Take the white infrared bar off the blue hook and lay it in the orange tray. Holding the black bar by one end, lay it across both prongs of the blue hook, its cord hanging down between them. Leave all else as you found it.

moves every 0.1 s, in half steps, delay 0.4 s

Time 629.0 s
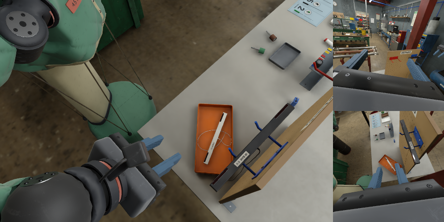C566 R491603278553569550569500428036e337583246 L580563410535507407407510465110e518659524

R497496503
hold
hold
hold
hold
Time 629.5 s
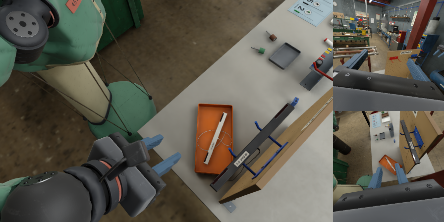C566 R491603279552569550569500428036e337583246 L579563410535507407407510465110e518659524

hold
R497496503
hold
hold
hold
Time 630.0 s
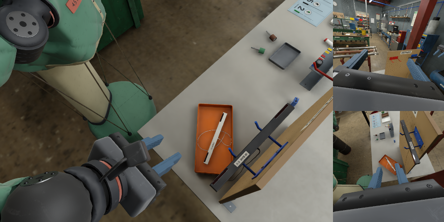C566 R491603279552569550569500428036e337583246 L579563410535507407407510465110e518659524

done
